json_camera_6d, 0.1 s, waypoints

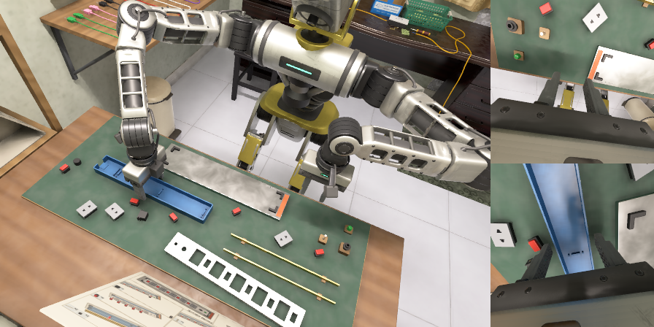R -263 59 805, -11 61 78, 41 -69 60, 72. L 174 75 736, -11 62 78, -91 -38 18, 40. Base. Camera 728, 11 -62 -78
{"right": {"position": [-0.263, 0.059, 0.805], "rotation": [-0.904, -0.387, 0.179, 0.413, -0.688, 0.597], "gripper": 0.072}, "left": {"position": [0.174, 0.075, 0.736], "rotation": [-0.410, 0.687, -0.600, -0.906, -0.384, 0.180], "gripper": 0.040}, "base": [0.000, 0.000, 0.000]}

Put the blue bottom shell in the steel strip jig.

{"right": {"position": [-0.262, 0.059, 0.805], "rotation": [-0.906, -0.385, 0.176, 0.409, -0.690, 0.598], "gripper": 0.024}, "left": {"position": [0.174, 0.075, 0.736], "rotation": [-0.414, 0.682, -0.603, -0.904, -0.386, 0.184], "gripper": 0.040}, "base": [0.000, 0.000, 0.000]}
